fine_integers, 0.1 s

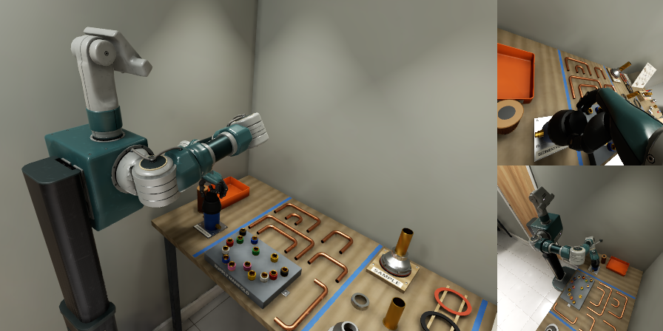R 466 23 1007, -1 -1 -100, 68 -73 0, 56, tips 15 11 124, 24 83 126, 6 82 126, -10 41 66, -21 39 60. Base. Camera -329 -690 1711, 73 50 -47, 59 -81 5
46583,2312,100677,29185,11473,-258,5639,1493,1082,12431,2378,8263,12572,630,8179,12559,-995,4055,6611,-2113,3936,5958,0,0,0

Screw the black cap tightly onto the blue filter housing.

46517,2322,100566,25680,18135,-342,5633,1482,1062,12432,2373,8317,12570,583,8253,12560,-998,4065,6566,-2119,3947,5891,-7,-2,-2
